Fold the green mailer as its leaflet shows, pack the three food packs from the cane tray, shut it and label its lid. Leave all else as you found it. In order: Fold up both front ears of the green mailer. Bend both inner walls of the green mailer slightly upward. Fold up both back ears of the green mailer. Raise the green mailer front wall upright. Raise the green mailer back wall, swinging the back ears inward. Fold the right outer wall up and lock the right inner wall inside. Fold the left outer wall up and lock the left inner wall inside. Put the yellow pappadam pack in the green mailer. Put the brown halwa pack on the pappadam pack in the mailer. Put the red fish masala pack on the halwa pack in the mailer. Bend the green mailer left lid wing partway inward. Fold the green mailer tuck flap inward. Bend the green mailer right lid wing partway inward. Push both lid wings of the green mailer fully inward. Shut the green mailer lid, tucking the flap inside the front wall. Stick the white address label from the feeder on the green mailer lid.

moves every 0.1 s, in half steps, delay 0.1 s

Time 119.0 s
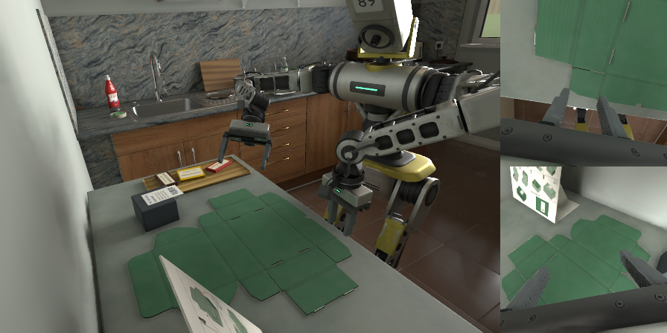C525 R487593444476569432405499533110e490554553 L547616404496600507451492587044e609531374

R532584597543552445500
R537568594543548454500
R537552586541542462500
R536540578536536469500
R534530568531530475500
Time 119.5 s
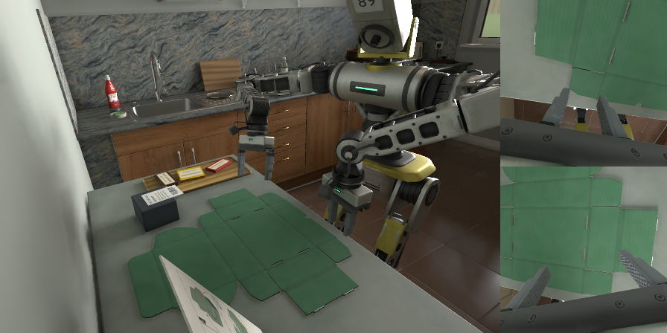C525 R496612468491596472434516574110e491556556 L547616404496600507451492587044e609531374

R529520557526524480500
R524512544521518485500
R517508531516512488500
R511504520511506494500
hold
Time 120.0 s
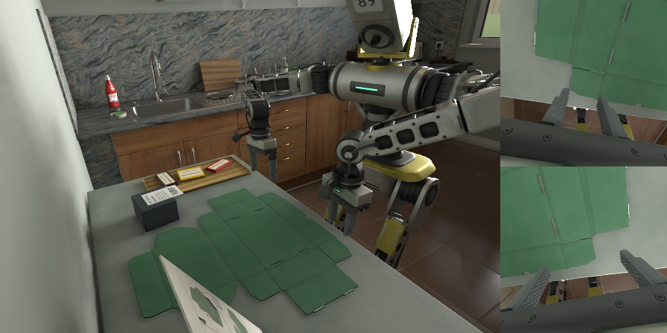C525 R503616481503600492451509587110e491556557 L547616404496600507451492587044e609531374

R502500502
R500500498500500500500
hold
R500502500500500500464 L500502500
R502526500 L502526498
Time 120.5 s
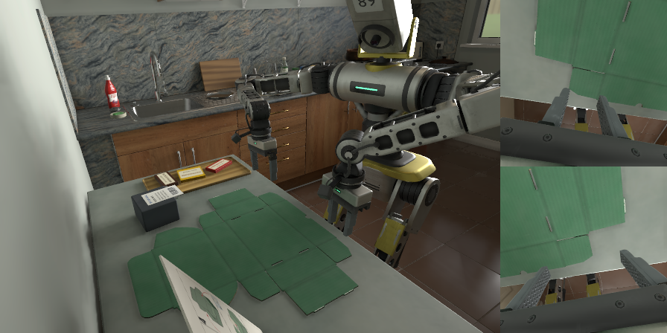C525 R503616482504600494451507587110e491556557 L547616404496600507451492587044e609531374

R503562497500500500460 L503562497
R505584497500500498470 L503584497
R505584497 L503584497e485556497
R504566499498500500500 L504566499e499554494
R502544500 L502544500e498544498
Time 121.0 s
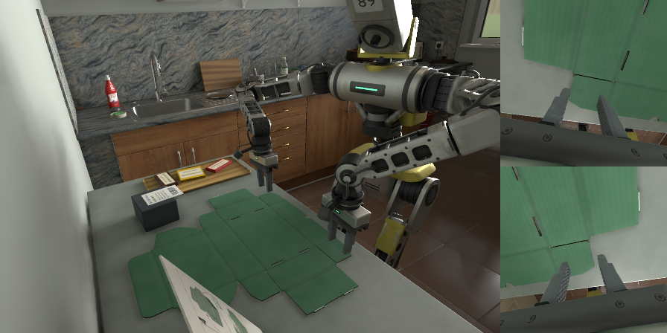C525 R505634481505600493451508587044e492564554 L548634403497600507452492587044e606543373

R500524500 L500522500
L500508500
hold
hold
R501508496 L497506505
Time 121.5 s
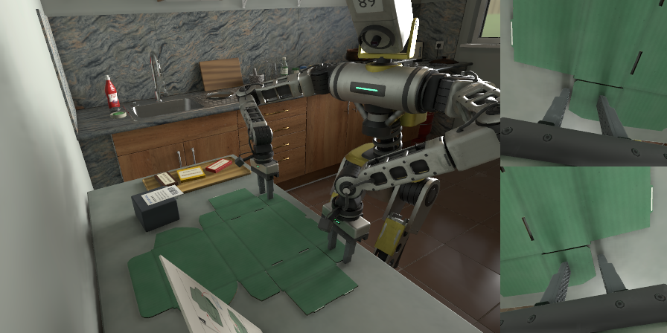C525 R505637481503600493451508587044e492565554 L548637403496600506451493587044e606546373

R504506491 L496504509
R508504488 L492504512
R511502483 L493502516
R525500484 L508500510
R538500487 L528500504
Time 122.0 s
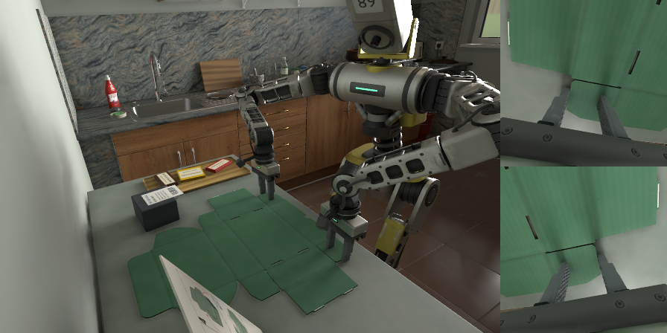C525 R506637479503600494452506587045e491566552 L547637404497600505451494587045e605546373

R550500487 L541500501
R552500484 L543500501
R550500485 L541500501
R548500487 L541500501e545514492
R548500487e498504482 L537500502e545514492
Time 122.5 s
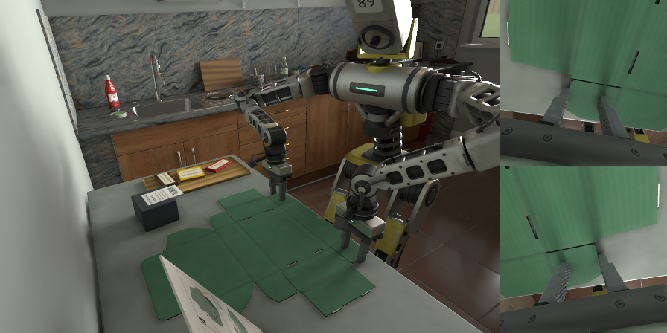C525 R517637478503600494451506587045e491569548 L558637403496600506451493587045e616546370

R542498487495502497500 L533498501
R530490489 L519490504
R514480491 L506480509
R508472488 L496472511
R507466486 L493468514
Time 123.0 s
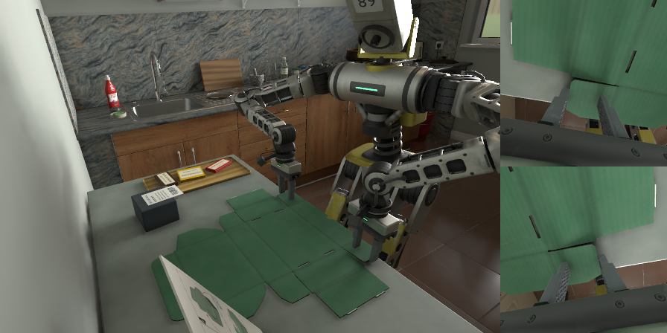C525 R522634477503600494452507588045e491568545 L563634402497600505451494587046e622546370

R512462481 L490464521
R515460474 L486462528
R519462467 L483462534
R522466460 L478466542
R527474453 L474476549
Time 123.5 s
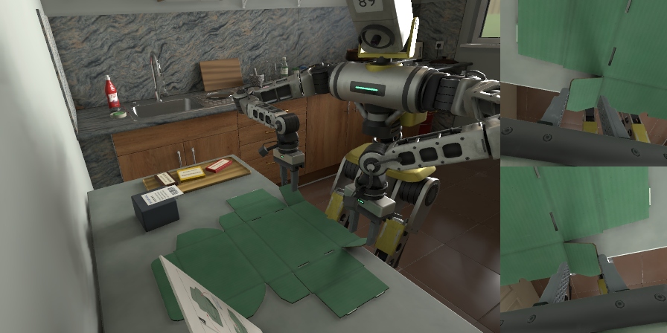C525 R525623472502600495452506588046e489565538 L560623407497600504451495587046e619541370

R529486446 L473488553507502503500
R532500442492500493500 L470500558511502504500e459500507
R533514437486500491500 L467514563516502507500e461506507
R530530440476500485500 L468530560525502513500
R527546447469500480500 L472546551534502517500
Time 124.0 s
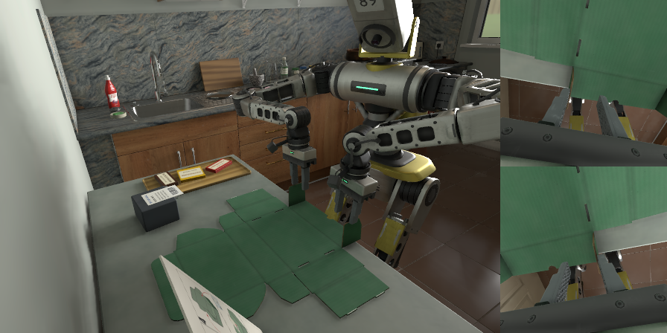C525 R533618458507599486452516587042e490566526 L552618422492599512452486587042e609540372

R520560461467500481500 L480560539536500517500
R517556464465500481500 L481556533535500519500
R515536476473500488500e509528533 L487536525524500517500
R509536486484500493500 L491536516515500511500
R502526491493500495500 L495526507507500505500
